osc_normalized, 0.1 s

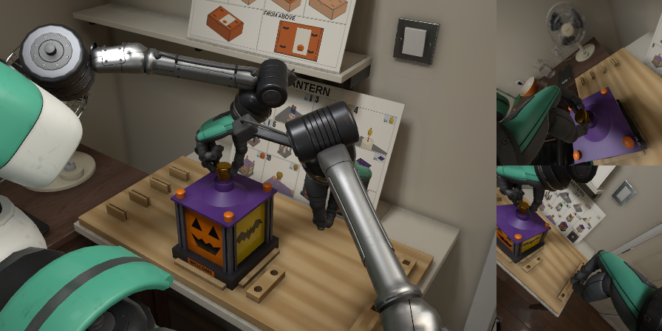R 412 -252 1115, 0 1 -100, 98 20 0, 0, tips 15 40 123, 23 47 125, 6 49 124, -10 42 61, -21 40 54. L 503 8 1066, 0 1 -100, 13 -99 -1, 25, tips 16 -27 124, 24 -67 125, 6 -67 125, -10 -40 65, -21 -39 58. Base. Camera -119 -508 1556, 69 51 -52, 59 -81 0

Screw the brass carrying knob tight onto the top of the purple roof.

[0.000, 0.000, 0.000, 0.000, 0.000, 0.000, 1.00, 0.000, 0.000, 0.000, 0.000, 0.000, 0.000, 0.000, 0.000, 0.000, 0.000, 0.000, 0.000, 0.000, 0.000, 0.000, 0.003, -0.002, 0.002, 0.000, -0.006, -0.312, 0.79, 0.002, -0.016, -0.004, -0.003, 0.012, -0.002, 0.000, 0.007, -0.001, 0.000, 0.000, -0.010, 0.003, 0.001, -0.010, 0.000, 0.000, 0.000]
